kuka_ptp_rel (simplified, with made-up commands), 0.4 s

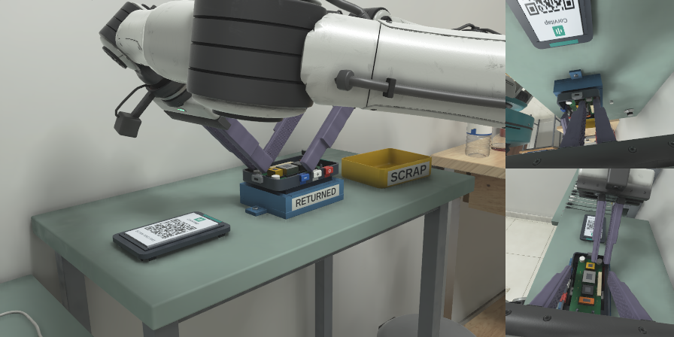R joints 90 31 -79 105 -87 56 0, 477 68 73, 19 68 -71, 96 -27 0, 73. L joints 102 40 -99 73 -37 80 -78, 509 109 72, -19 -68 -71, 96 -28 0, 15. Torso joints 221. Base. Camera 97 722 257, 55 -80 -26, -83 -56 -3

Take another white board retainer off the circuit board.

R: PTP_REL {A1 -0.74, A2 0.19, A3 -0.36, A4 0.27, A5 -0.81, A6 -0.80, A7 -0.08}
R: GRIP(72.7)
L: PTP_REL {A1 -0.47, A2 0.00, A3 -0.04, A4 -0.15, A5 -0.13, A6 -0.15, A7 -0.38}
